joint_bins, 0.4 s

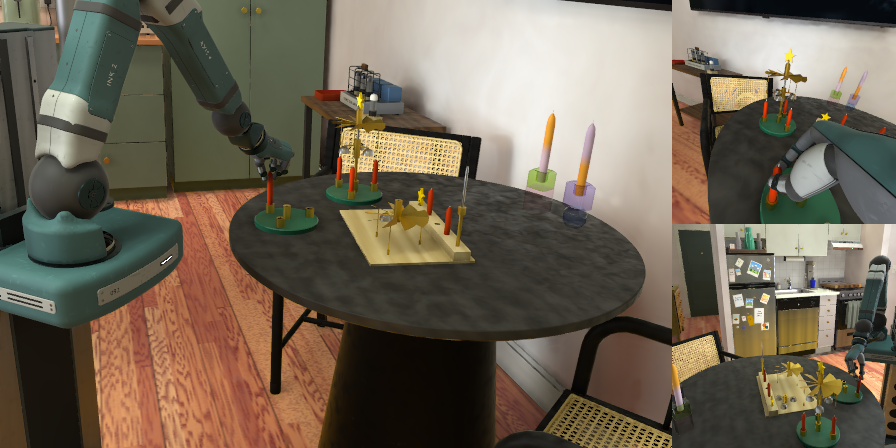R joints -78 16 128 -13 43, 139 530 850, -34 39 -86, 71 70 5, 1, tips 16 36 124, 16 58 125, 6 46 63. Torso joints 478. Base. Camera 781 -767 1296, -32 88 -36, 93 36 5

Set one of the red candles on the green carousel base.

128 132 127 126 130 0 128 130 127 128 126 128 128 128 128 128 128 128 128
